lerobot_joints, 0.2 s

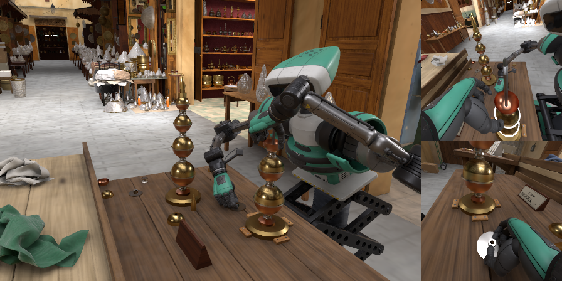R joints 64 60 -62 125 90 -52 -1, 400 -48 -1, -38 25 -89, 51 86 3, 4, tips 19 33 104, 18 62 106, 7 44 69, -10 40 61, -21 39 55. L joints 120 70 -66 116 134 -80 4, 415 137 307, -39 -23 -89, -50 87 0, 43, tips 16 -8 125, 15 -85 125, 7 -45 63, -10 -42 56, -22 -41 51. Torso joints 67. Base. Camera 950 877 578, -41 -87 -29, -91 42 2
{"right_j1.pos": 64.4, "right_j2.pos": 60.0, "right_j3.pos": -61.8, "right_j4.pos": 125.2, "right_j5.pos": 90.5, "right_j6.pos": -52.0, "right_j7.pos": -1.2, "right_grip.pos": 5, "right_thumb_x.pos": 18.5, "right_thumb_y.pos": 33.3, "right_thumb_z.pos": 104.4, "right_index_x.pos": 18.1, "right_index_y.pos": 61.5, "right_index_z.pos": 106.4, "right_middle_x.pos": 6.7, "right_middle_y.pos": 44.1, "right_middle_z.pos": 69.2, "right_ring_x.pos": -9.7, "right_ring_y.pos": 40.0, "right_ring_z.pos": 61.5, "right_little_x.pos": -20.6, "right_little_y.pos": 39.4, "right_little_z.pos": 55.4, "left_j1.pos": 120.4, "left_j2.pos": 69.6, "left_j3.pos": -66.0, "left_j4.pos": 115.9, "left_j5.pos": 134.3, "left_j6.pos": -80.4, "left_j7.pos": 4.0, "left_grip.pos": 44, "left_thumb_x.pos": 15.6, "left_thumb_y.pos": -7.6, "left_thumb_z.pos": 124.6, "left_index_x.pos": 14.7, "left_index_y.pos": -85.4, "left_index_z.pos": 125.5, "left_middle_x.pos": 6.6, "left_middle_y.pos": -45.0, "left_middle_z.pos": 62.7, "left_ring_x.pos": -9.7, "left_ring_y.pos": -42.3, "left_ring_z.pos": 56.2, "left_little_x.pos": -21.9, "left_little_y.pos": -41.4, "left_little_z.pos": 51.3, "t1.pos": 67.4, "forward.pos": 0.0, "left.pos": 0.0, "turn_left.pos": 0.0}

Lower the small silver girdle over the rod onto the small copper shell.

{"right_j1.pos": 64.3, "right_j2.pos": 59.9, "right_j3.pos": -61.9, "right_j4.pos": 125.0, "right_j5.pos": 90.4, "right_j6.pos": -51.9, "right_j7.pos": -1.3, "right_grip.pos": 0, "right_thumb_x.pos": 18.5, "right_thumb_y.pos": 41.7, "right_thumb_z.pos": 101.8, "right_index_x.pos": 20.1, "right_index_y.pos": 52.6, "right_index_z.pos": 102.3, "right_middle_x.pos": 6.7, "right_middle_y.pos": 44.1, "right_middle_z.pos": 66.3, "right_ring_x.pos": -9.8, "right_ring_y.pos": 40.0, "right_ring_z.pos": 59.7, "right_little_x.pos": -20.3, "right_little_y.pos": 39.8, "right_little_z.pos": 54.1, "left_j1.pos": 117.8, "left_j2.pos": 68.9, "left_j3.pos": -67.0, "left_j4.pos": 111.2, "left_j5.pos": 131.8, "left_j6.pos": -80.1, "left_j7.pos": 1.5, "left_grip.pos": 44, "left_thumb_x.pos": 15.5, "left_thumb_y.pos": -8.1, "left_thumb_z.pos": 124.6, "left_index_x.pos": 14.7, "left_index_y.pos": -85.9, "left_index_z.pos": 125.5, "left_middle_x.pos": 6.6, "left_middle_y.pos": -42.9, "left_middle_z.pos": 70.0, "left_ring_x.pos": -9.7, "left_ring_y.pos": -40.4, "left_ring_z.pos": 62.2, "left_little_x.pos": -21.4, "left_little_y.pos": -39.3, "left_little_z.pos": 55.0, "t1.pos": 67.2, "forward.pos": 0.1, "left.pos": 0.1, "turn_left.pos": 0.0}
